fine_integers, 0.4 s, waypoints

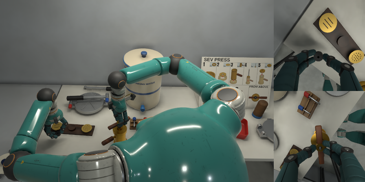R 359 28 166, 1 0 -100, -100 -5 -1, 16, tips 0 -17 145, 12 16 146, -12 16 146. L 518 284 71, 1 1 -100, 14 -99 -1, 16, tips 0 16 146, 12 -17 146, -12 -17 147. Base. Camera -262 311 906, 66 -40 -64, -51 -86 1
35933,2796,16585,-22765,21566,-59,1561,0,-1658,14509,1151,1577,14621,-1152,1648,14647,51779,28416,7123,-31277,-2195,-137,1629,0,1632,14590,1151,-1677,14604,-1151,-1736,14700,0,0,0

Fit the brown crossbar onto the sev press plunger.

35968,2848,16277,-24832,19133,-38,94,0,-458,14012,1151,648,14313,-1152,614,14294,51782,28426,7128,-31277,-2194,-139,150,0,356,14129,1151,-761,14311,-1151,-625,14346,-13,11,-1
